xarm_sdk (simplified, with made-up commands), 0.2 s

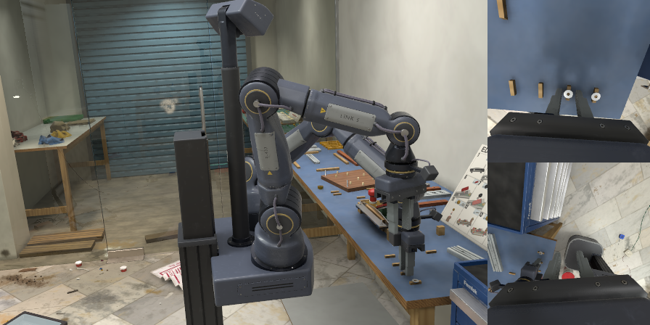R 299 -397 1088, 1 0 -100, -94 -34 -1, 30. L 407 -215 879, 0 0 -100, 0 -100 0, 26. Base. Camera -147 -1337 1499, 10 97 -24, 99 -12 -6
right.set_servo_cartesian([299.2, -396.9, 1087.7, -179.7, 0.0, -70.2])
right.set_gripper_position(234)
left.set_servo_cartesian([406.6, -215.4, 878.8, 179.7, -0.3, 0.2])
left.set_gripper_position(201)
base.move(0.0, 0.0, 0.0)

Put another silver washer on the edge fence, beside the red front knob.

right.set_servo_cartesian([299.4, -396.9, 1087.6, -179.7, 0.0, -70.2])
left.set_servo_cartesian([406.5, -215.4, 879.1, 179.8, -0.3, 0.2])
left.set_gripper_position(4)
base.move(0.2, 0.0, 0.0)
